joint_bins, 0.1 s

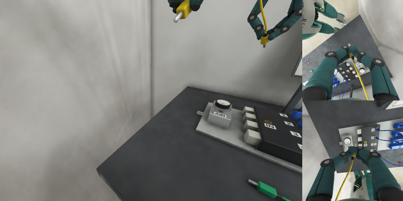R joints 100 64 -77 68 -75 99 -22, 543 -310 267, -5 3 -100, -65 -76 1, 0, tips 0 -7 144, 12 -2 142, -12 14 147. L joints 131 29 -97 80 -45 88 88, 385 -41 299, -16 9 -98, 94 33 -12, 0, tips 0 8 144, 12 2 143, -12 -13 147. Torso joints 484. Base. Head 0 29. Camera 200 0 247, 88 0 -48, 0 -100 0

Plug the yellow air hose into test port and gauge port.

128 128 128 128 128 128 128 0 128 128 128 128 128 128 128 128 128 128 128 128 127 128 128 128 0 128 128 128 128 128 128 128 128 128 128 128 128 128 128 128
